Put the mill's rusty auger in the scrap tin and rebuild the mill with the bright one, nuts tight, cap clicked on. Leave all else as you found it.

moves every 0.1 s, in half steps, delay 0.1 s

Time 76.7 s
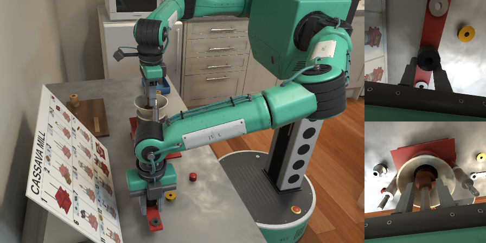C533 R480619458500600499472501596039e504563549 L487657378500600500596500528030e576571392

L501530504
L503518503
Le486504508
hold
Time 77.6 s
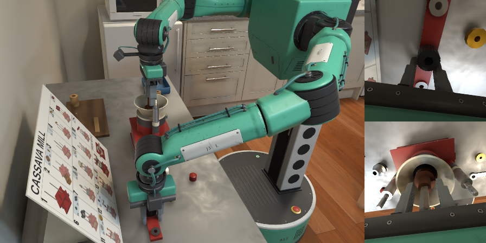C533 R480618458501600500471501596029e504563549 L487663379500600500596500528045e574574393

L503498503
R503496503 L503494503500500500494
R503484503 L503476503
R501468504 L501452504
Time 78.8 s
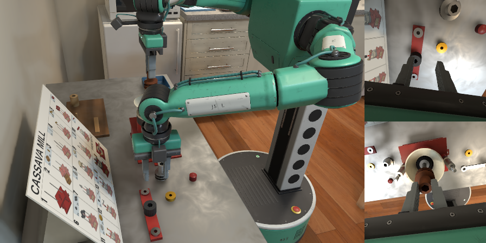C533 R480593458501600499471501596022e507548547 L489638399499600500597501523040e581561390

R502450517 L513516594501504499500e478498509
R500468533 L508524580
R498490562 L506532551500502500500
R498506586 L505532526
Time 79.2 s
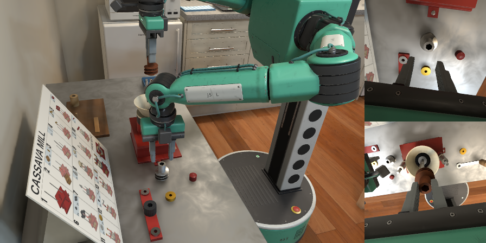C533 R480584463500600499471501596022e504544555 L491642417499600500598501521040e578562391

R497520600 L502518511
R499528602
R500534603
R500536600
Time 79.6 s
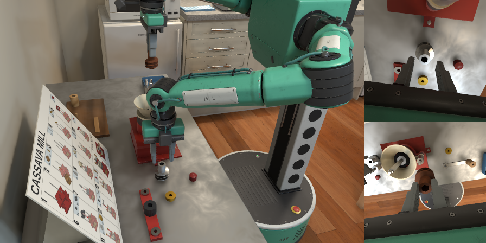C533 R479589484500600499471501596022e493547578 L492646419499600500598500521040e578563392

R499540602 L503498500
R497542603
R497542600
R497542600
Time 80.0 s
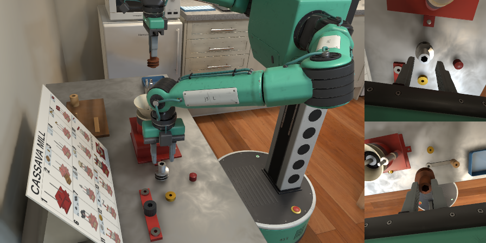C533 R479598506500600499471501596022e489553600 L492646419499600500598500521040e578563391

R499542599
R500542598
R499544596
R498546598e515522590
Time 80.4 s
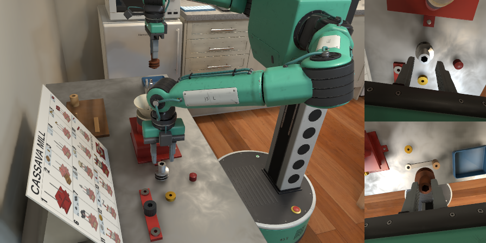C533 R478608527500600499471501596022e490559622 L492646419499600500598500521040e578563391

R498546595
R498546595
R498552595
R498554589
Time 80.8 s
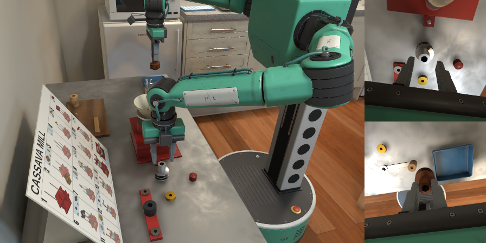C533 R478619547500600499471501596022e495565641 L492646419499600500598501521040e578563391

R498560583
R499560572501500501500
R501552548
R501540521
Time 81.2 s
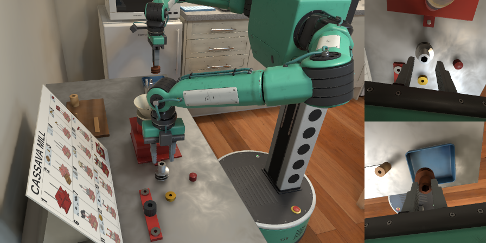C533 R477633564500600500471500596022e501571654 L492646419499600500598501521040e578563391

R503522506
R503504500
hold
hold
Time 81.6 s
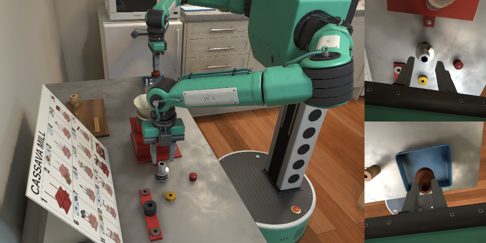C533 R477637566500600500471500596022e502573654 L492646419499600500598500521040e578563391

hold
hold
R501496499
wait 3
R501514501e497504494 L499510501
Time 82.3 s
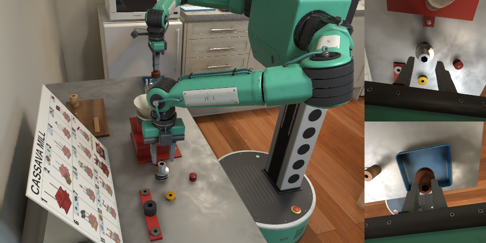C533 R477637565500600500471500596022e501573654 L492646419499600500598500521040e578563391

R501532501e497508494 L497522503
R501542501 L499528501
R501544501 L500526500499500499500
R501538501 L501514501
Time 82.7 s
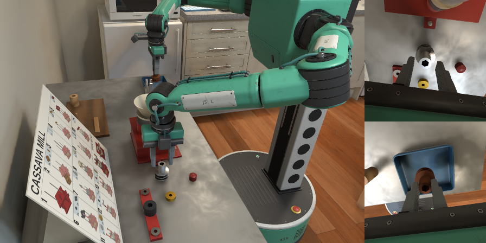C533 R477645565500600500471500596022e501576653 L491651419500600500598500521040e576565392

R503530500
R504524502
R501518501
R501510501
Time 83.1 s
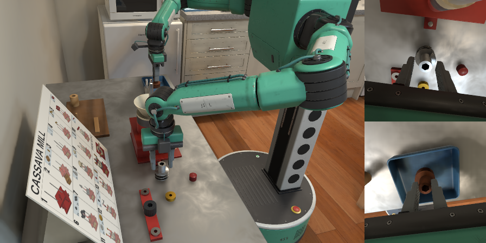C533 R477651565500600500471500596022e501578653 L491652419500600500598500521040e576565392

hold
hold
hold
R501504501
R501500501500500500518 L501498501500500500460
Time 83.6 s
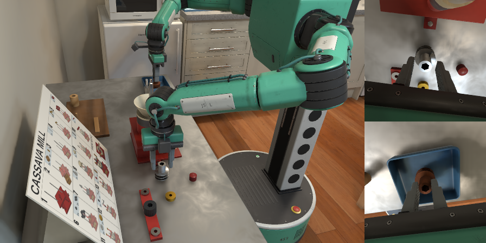C533 R477651565499600500471500596022e501578653 L491652419500600500598500521040e575565392

hold
hold
hold
R503494503 L501492501
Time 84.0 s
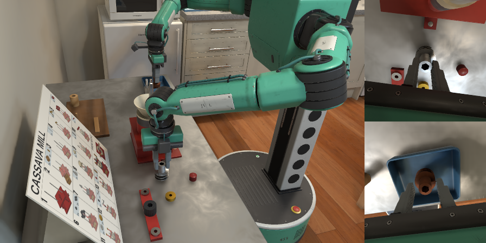C533 R477651565500600500471500596040e501578653 L491652419500600500598500521022e576565392

R501476501 L501474501500496500500
R501460499 L501450501500488500500
R502458485500502500503 L503422503500474500500
R499466463500506500500 L501402504500458500500e508462500
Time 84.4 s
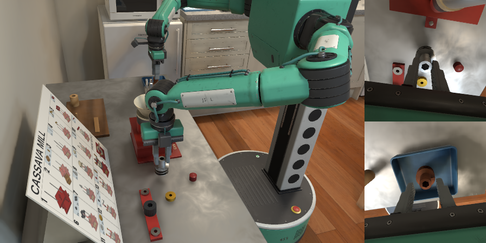C533 R477645564500600500471500596043e501576652 L491643419500600500595500531022e578562392

R496478433500512500500e467492435 L500394506500450500500e506458503
R494488408500518500500e460494412 L498394507500446500500e504458504
R493494395500520500500 L498392510500442500500e501456507
R494502394500518500500 L499392514500438500500e498456510
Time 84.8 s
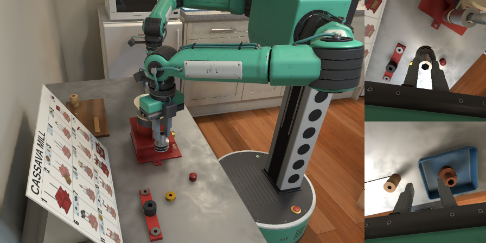C533 R475642545500600500483500599043e493575635 L491620420500600500575500567022e580552392

R494506396499518501500 L498394521500436500500e491458514
R494508394499518501500 L495394530500436500500e484458518
R494514396499518501500 L491400538500448500500e478456523
R493522398499520501500 L490404548500458500500e473454527
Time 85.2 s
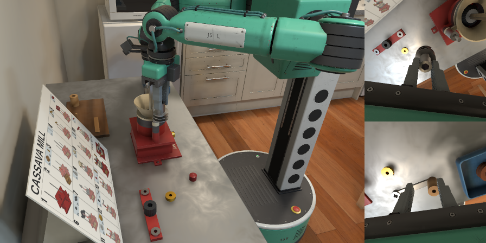C533 R473644522500600501497499600043e488577612 L489597426500600500538500593022e578542395

R494532411499518501500 L486420562500462500500e466460531
R493540425499514501500 L482436574500460500500e458462537
R496546455499510501500 L478456588500454500500e450466543
R499542482499506501500 L476472595500450500500e446470547
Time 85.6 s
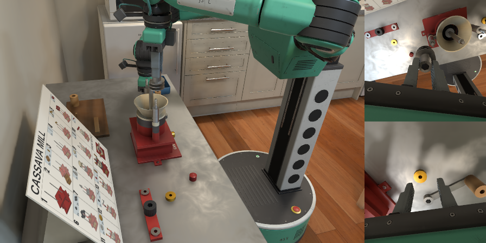C533 R472653505500600501508499600043e488582595 L485584441500600500507500600022e571533403

R501524499 L478488591500452500500e449478545
L480500578500456500500e456484541
L488514549500468500500
R501498501 L496522522500482500500
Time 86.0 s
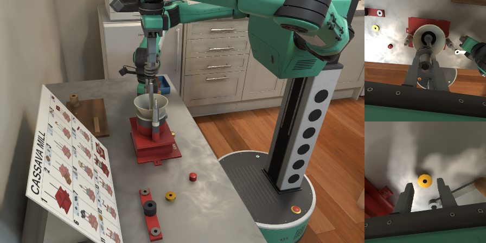C533 R472656505500600500509500600043e489584594 L480584457500600499476501597022e562530411

L501516507501492501500
hold
hold
hold
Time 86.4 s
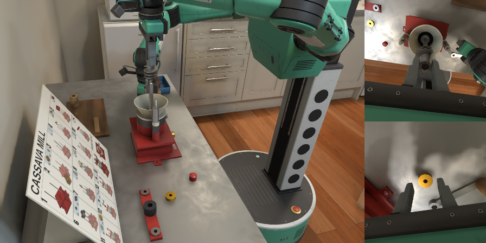C533 R472656505500600500509500600043e489584594 L480587458500600500472500596022e562530410

hold
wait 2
R501498504
hold
hold
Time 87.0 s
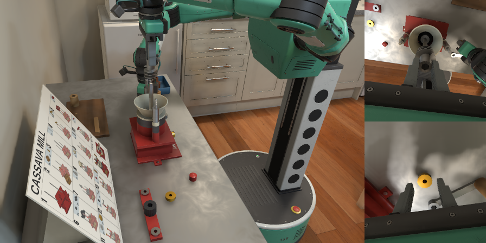C533 R472656505500600500509500600043e489584595 L480587458500600500472500596022e562531410

hold
L503506503
L503516503499500499500
L501520501
L501520501500502500500
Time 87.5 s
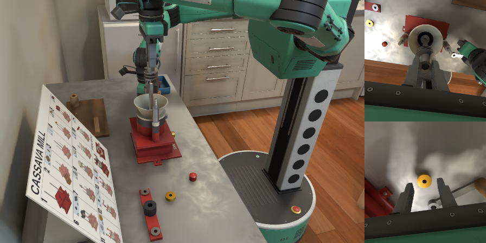C533 R472656505500600500509500600043e489584595 L480589458500600500473500596022e561532410

R501498501 L503520503
L503516503
L503508503
hold
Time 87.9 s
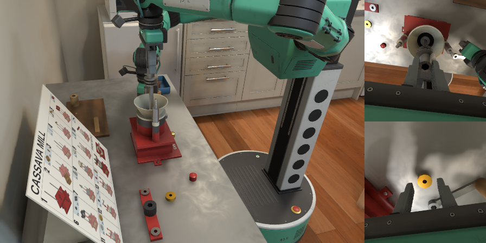C533 R472656505500600500509500600043e489584594 L480593458500600500473500596022e561534410

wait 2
L501496501
L501506501
L501526501e491510502
L501544501e490516501
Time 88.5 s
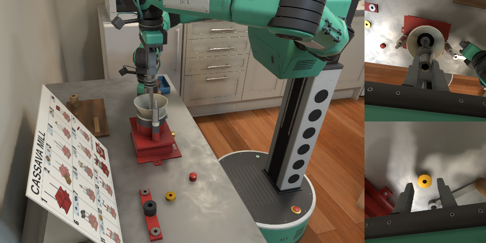C533 R472656505500600500509500600043e489584594 L480595458500600500473500596022e561535409

L503552503e489520500
L503554503
L501554501
R501498501500502500500 L501552501
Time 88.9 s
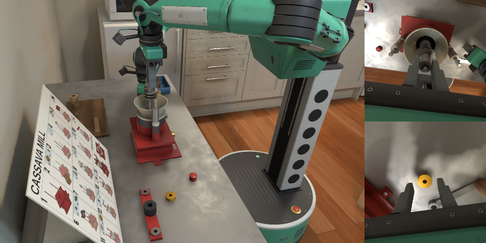C533 R472656505500600500509500600043e489584594 L480608458500600500473500596022e559539408

R501498501 L503546503
L503538503
L501530501500498500500
L501518501e491506505
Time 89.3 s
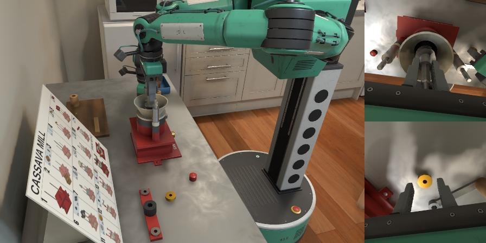C533 R472656505500600500510500600043e489584594 L480618458500600500473500596022e558544408

hold
hold
L501502501
hold
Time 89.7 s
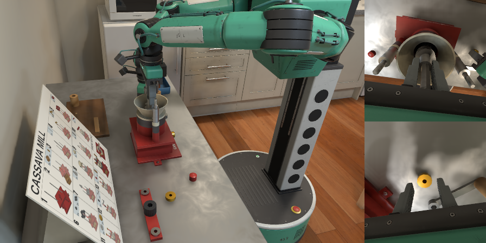C533 R472656505500600500510500600043e489584594 L480619458500600500473500596022e557543408

hold
L503498503
L501498501500500500518
hold
L503498503
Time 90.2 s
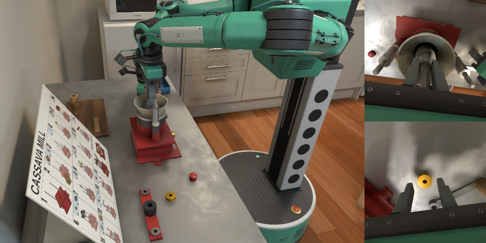C533 R472656505500600500510500600043e489584594 L480619458500600500473500596030e558543408

hold
L503484503
L501462501
L501444501500502500506
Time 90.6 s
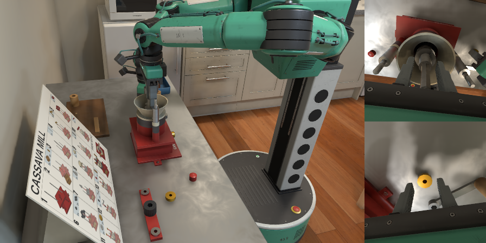C533 R472656505500600500510500600043e489584594 L480617458500600500473500596040e558542408

L503434503
L501420501500508500500e505468509
L503406500500518500500e507462510
L503396497500526500500e507464510
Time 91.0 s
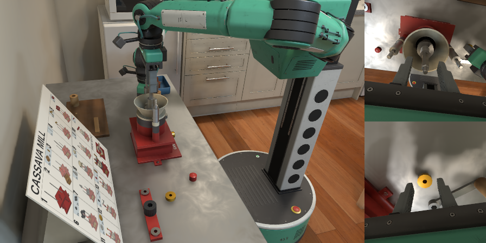C533 R472656505500600500510500600043e489584594 L480601458500600500478500597046e561535409

L503394494500530500500e505468512
L503392492500534500500e507468513
L503392483500538500500
L505398473499544501500
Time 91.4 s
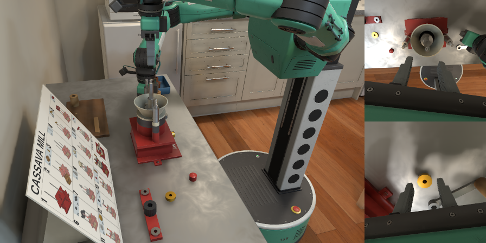C533 R472656505500600500510500600043e489584594 L481578456500600501501499600046e563528411

L506406459499550501500
L506430445500552500500e510490499
L507460437500548500500
L509494427500544500500
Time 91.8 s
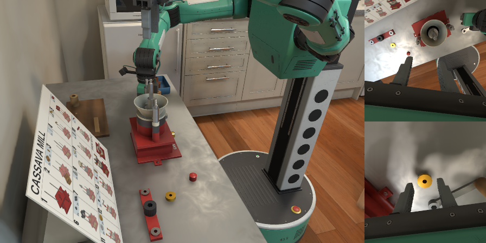C533 R472656505500600500510500600043e489584594 L481562447500600500533500594046e566526410

L509526415499544501500
L509550413499540501500e521536467
L509564418500536500500e520538468
L507572425500530500500e517542471
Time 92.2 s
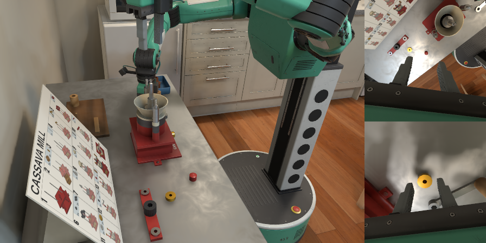C533 R472656505500600500510500600043e489584594 L483568427500600500564500577046e572534402

L508576430499528501500e518542472
L508580432499526501500
L507582434499526501500
L507580437499528501500
